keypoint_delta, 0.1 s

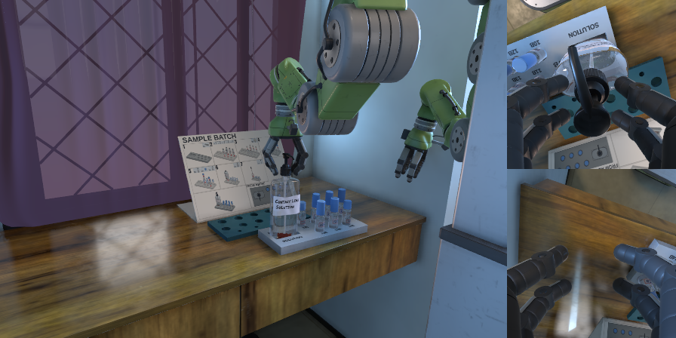R 493 285 1057, -16 98 12, -62 -1 -79, 41, tips 19 -29 146, 18 29 147, -18 29 146, -18 -29 146. L 90 242 936, 0 100 0, -99 0 -13, 42, tips 18 28 147, 18 -29 147, -18 -29 147, -18 29 147. Base. Camera 1206, 0 25 97, 100 -1 0

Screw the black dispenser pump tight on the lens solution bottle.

R500500500497500496503500504t500500499i500499500m500500500r500500500 L500500500495500499504500500t500500500i500500500m500500500r500500500 B500500500
